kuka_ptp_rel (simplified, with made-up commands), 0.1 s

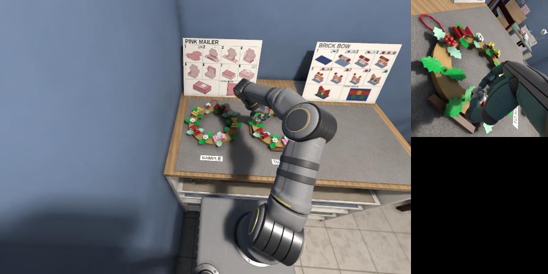R joints 23 49 42 81 -68 83 126, 546 -62 914, 0 0 -100, -2 -100 0, 12, tips 14 22 90, 15 56 92, 5 37 55. Torso joints 542. Base. Camera 13 163 1504, 58 3 -81, 6 -100 0

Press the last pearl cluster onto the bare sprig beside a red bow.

PTP_REL {A1 -0.48, A2 0.92, A3 -0.38, A4 -0.63, A5 -0.36, A6 -0.22, A7 0.23}
GRIP(0.0)
